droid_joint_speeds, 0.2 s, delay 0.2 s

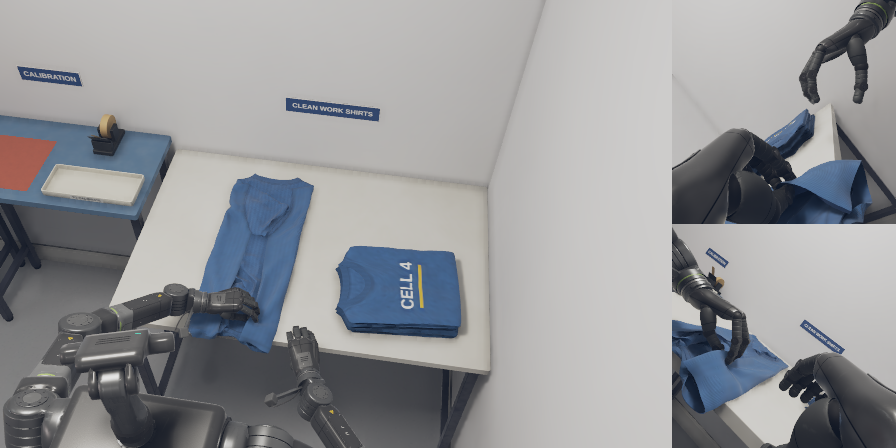R joints -1 49 -31 117 -21 -22 64, 445 -195 877, 58 22 -79, 74 28 61, 59, tips 15 10 124, 21 84 125, 4 84 125, -13 85 122, -28 87 109. L joints 60 15 -91 46 -6 43 64, 544 -56 840, 12 -63 -77, -15 75 -64, 0, tips 15 -46 121, 23 -56 125, 4 -56 124, -12 -51 122, -27 -54 109. Torso joints 350. Base. Camera -436 -375 2444, 65 6 -76, 14 -99 4

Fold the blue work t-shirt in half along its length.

[0.00, 0.00, 0.00, 0.00, 0.00, 0.00, 0.00, 0.38, 0.000, 0.000, 0.000, 0.000, 0.000, 0.000, 0.000, 0.000, 0.000, 0.000, 0.000, 0.000, 0.000, 0.000, 0.000, 0.00, 0.01, 0.00, -0.01, 0.00, 0.02, 0.00, 1.00, 0.000, 0.000, 0.000, 0.000, 0.000, 0.000, 0.000, 0.000, 0.000, 0.000, 0.000, 0.000, 0.000, 0.000, 0.000, 0.000, 0.000, 0.000, 0.00]
